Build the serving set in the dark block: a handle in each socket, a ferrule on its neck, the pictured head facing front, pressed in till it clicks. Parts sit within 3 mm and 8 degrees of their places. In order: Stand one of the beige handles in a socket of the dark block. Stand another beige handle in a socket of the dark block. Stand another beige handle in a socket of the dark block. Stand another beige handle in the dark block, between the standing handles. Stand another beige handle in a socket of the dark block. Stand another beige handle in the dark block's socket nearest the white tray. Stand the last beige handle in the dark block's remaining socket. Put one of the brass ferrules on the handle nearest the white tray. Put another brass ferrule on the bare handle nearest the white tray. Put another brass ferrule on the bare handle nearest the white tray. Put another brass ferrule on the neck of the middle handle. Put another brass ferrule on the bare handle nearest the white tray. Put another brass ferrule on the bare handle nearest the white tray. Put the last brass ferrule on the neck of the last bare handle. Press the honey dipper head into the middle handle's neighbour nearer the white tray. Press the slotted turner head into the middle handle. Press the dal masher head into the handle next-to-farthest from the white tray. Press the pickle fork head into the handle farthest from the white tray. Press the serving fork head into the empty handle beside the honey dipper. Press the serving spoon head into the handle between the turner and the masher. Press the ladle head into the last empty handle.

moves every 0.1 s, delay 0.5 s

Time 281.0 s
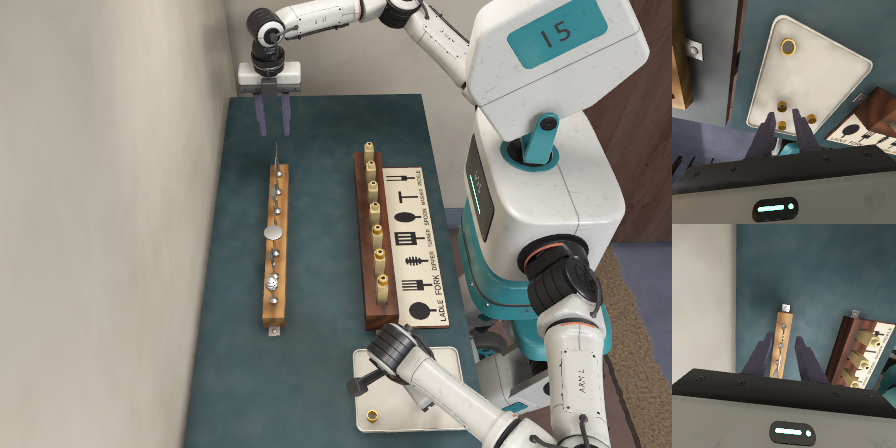C549 R467736525500600500600500503042e536672555 L544769380532593520448500585032e578700317

L500501500
hold
L500500500
L500500500500500500481
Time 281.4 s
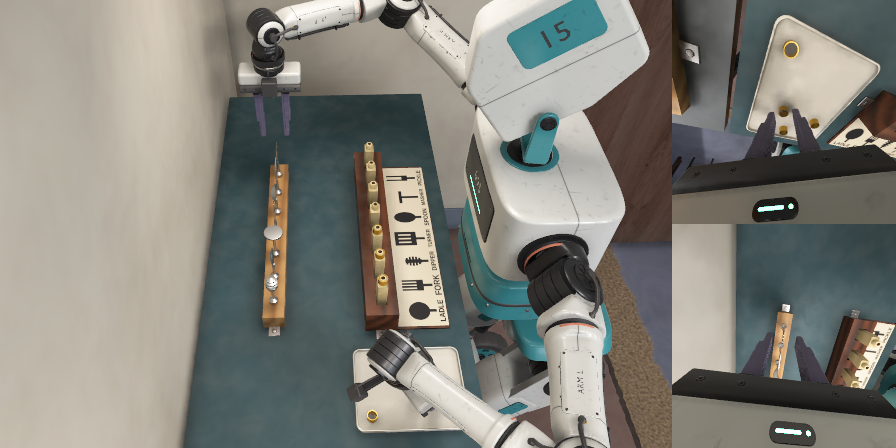C549 R467736525500600500600500503042e536672555 L544774380532593520448500585032e578701317

hold
L500500500
hold
hold
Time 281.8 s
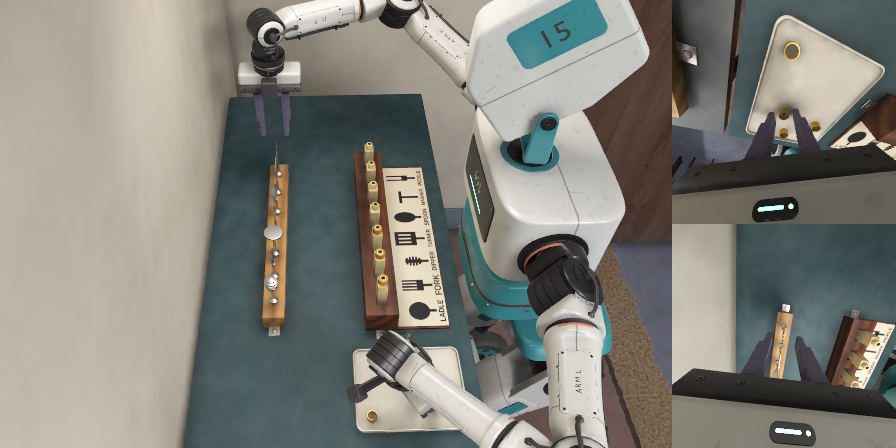C549 R467736525500600500600500503042e536672555 L544775380532593519448501585032e578701317

hold
L500498501
L500486506500499500493
L499472514500499500504
L498465527500498500500
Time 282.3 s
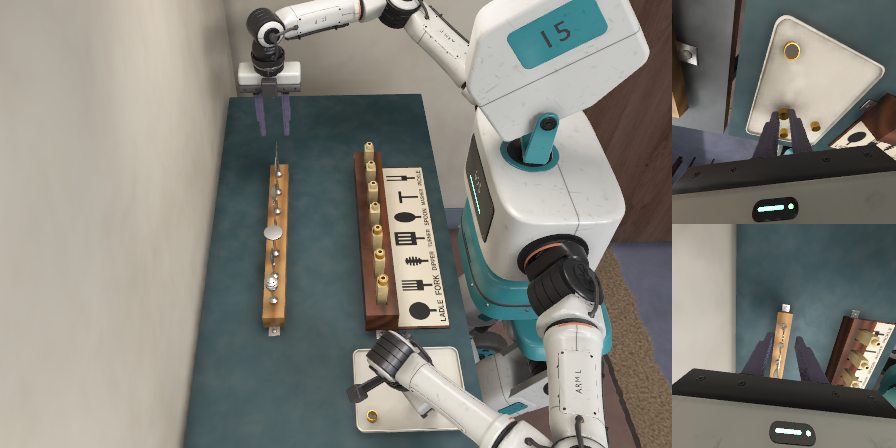C549 R467736525500600500600500503042e536672555 L544775380532593519448501585018e578701317

L497463539501497500500
L496464545501497500500
L496465547501496499500
L494469550501495499500
L491473552501495500500
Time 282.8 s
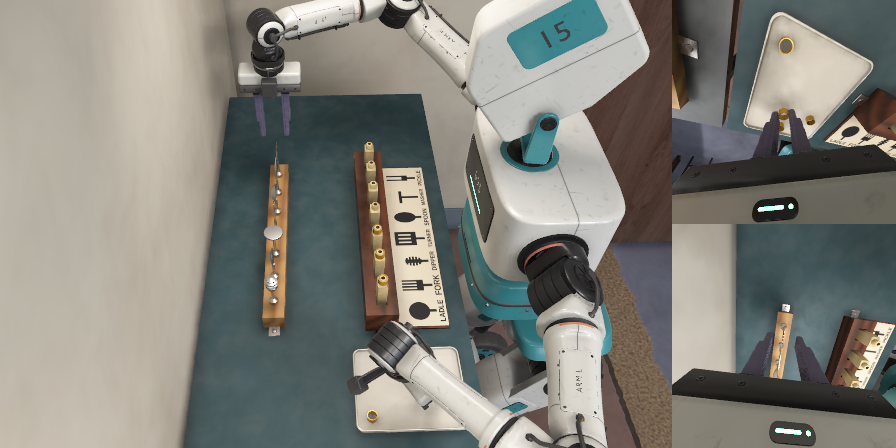C549 R467735525500600500600500503042e536672555 L544765386531593519446501584018e574697318

L488477554501495500500e465470534
L486482555502495500500e467473538
L483487555502495500500e467479541
L480491555501495500500e468484543
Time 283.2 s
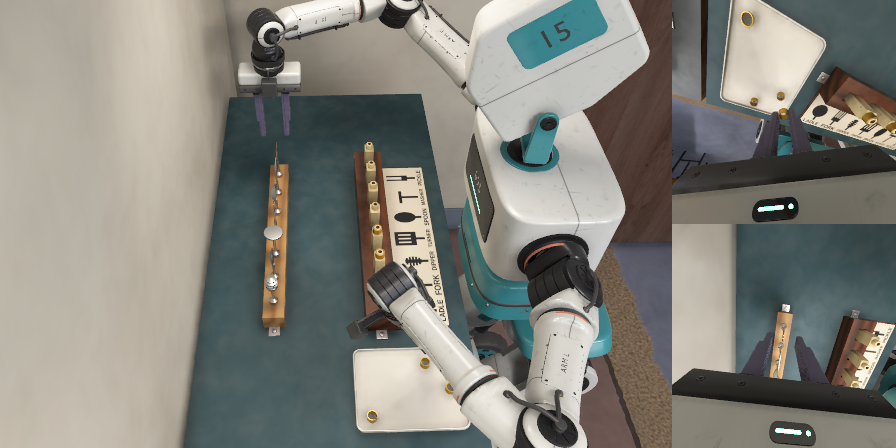C549 R467736525500600500600500503042e536672555 L543751404531593520442501582018e559685327

L478495555501495500500e470487546
L477498556501495501500e473492547
L476500556501495501500e476495548
L476502554501495501500e479499549
